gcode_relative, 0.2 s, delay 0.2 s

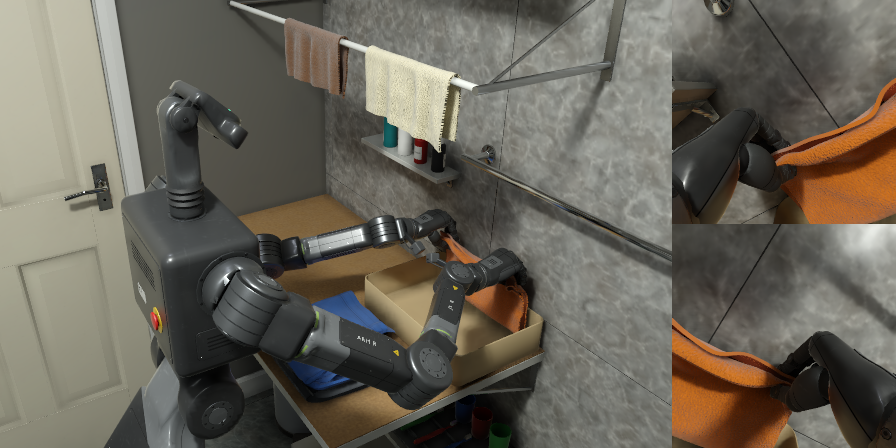R 719 -107 977, 67 10 -74, 74 0 67, 5, tips 15 32 126, 22 52 126, 4 52 126, -13 48 122, -27 49 109. L 721 100 976, 67 -4 -74, -74 1 -68, 6, tips 13 -29 125, 21 -50 126, 2 -50 126, -13 -47 121, -27 -85 110. Base. Camera -296 -1025 1806, 45 76 -46, 86 -51 -1

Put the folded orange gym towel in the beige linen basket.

T1 G91 G1 X-10.4 Y0.2 Z-11.6 A-0.2 B3.0 C0.1 S0.0
T2 G91 G1 X-10.6 Y0.1 Z-12.1 A0.1 B2.8 C0.0 S0.0
